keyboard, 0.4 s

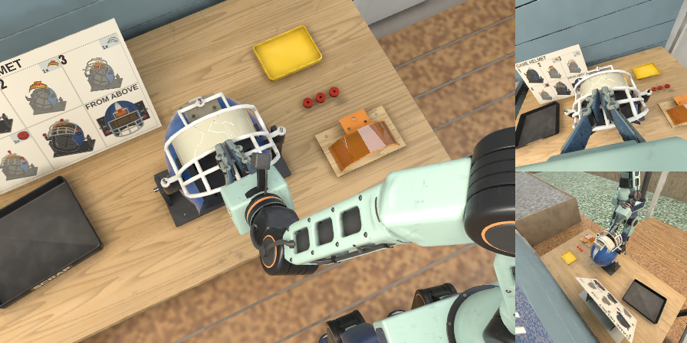R -56 914 334, -35 58 73, 90 1 43, 7. Base. Camera 1976, 0 95 31, 100 0 0

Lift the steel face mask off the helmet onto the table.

> r21 x7
